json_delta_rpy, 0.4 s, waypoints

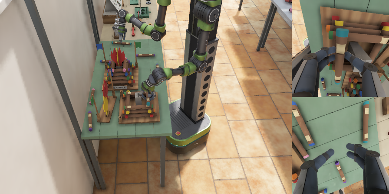R 300 -555 978, -2 -19 -98, -70 -70 15, 30, tips 0 -24 145, 12 23 147, -12 23 147. L 489 179 962, -3 -11 -99, 87 -49 3, 18, tips 0 17 144, 12 -18 146, -12 -18 147. Base. Camera 1107 1252 2203, -35 -62 -71, -85 52 -4

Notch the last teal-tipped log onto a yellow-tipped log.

{"right": {"position": {"x": -26.2, "y": -152.4, "z": -55.7}, "rotation": {"roll": 0.7, "pitch": 1.6, "yaw": 0.8}, "thumb": {"thumb_x": 0.0, "thumb_y": -0.1, "thumb_z": 0.0}, "index": {"index_x": 0.0, "index_y": -0.3, "index_z": -0.1}, "middle": {"middle_x": 0.0, "middle_y": -0.5, "middle_z": -0.1}}, "left": {"position": {"x": -0.1, "y": -0.5, "z": 0.2}, "grip": 0.02, "thumb": {"thumb_x": 0.0, "thumb_y": -20.5, "thumb_z": -9.0}, "index": {"index_x": 0.0, "index_y": 17.5, "index_z": -7.1}, "middle": {"middle_x": 0.0, "middle_y": 19.5, "middle_z": -8.1}}}
